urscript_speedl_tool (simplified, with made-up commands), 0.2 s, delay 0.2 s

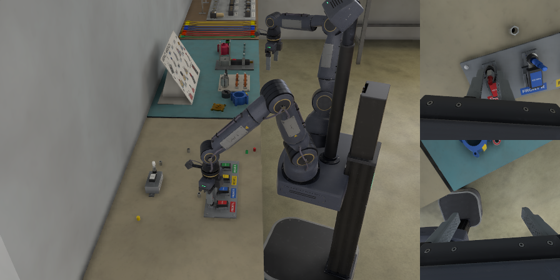R 290 931 2036, 0 100 0, 43 0 90, 110. L -27 1129 1243, 1 100 0, 46 0 89, 22. Base. Camera 1177, -2 57 82, 100 3 0

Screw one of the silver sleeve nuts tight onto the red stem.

right: speedl(in_tool([0.000, 0.000, 0.000, 0.00, 0.00, 0.00]), a=5)
right: rq_move(0)
left: speedl(in_tool([0.000, 0.001, -0.002, 0.00, -0.01, -2.08]), a=5)
left: rq_move(204)
set_base([0.000, 0.000, 0.00])
